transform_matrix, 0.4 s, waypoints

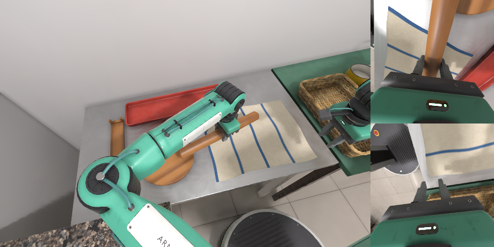R 369 -172 939, 0 -1 -100, 99 -17 0, 32. L 553 108 878, 0 0 -100, 99 10 0, 38. Camera 274 323 1477, 53 -15 -84, -37 -93 -7
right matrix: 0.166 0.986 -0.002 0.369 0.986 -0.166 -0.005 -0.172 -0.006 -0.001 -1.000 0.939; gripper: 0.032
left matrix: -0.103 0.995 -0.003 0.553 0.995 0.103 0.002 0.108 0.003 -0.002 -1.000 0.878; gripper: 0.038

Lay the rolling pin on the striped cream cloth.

right matrix: 0.166 0.986 -0.003 0.369 0.986 -0.166 -0.006 -0.172 -0.007 -0.002 -1.000 0.937
left matrix: 0.140 0.990 -0.005 0.516 0.990 -0.140 0.005 0.015 0.004 -0.006 -1.000 0.868; gripper: 0.028
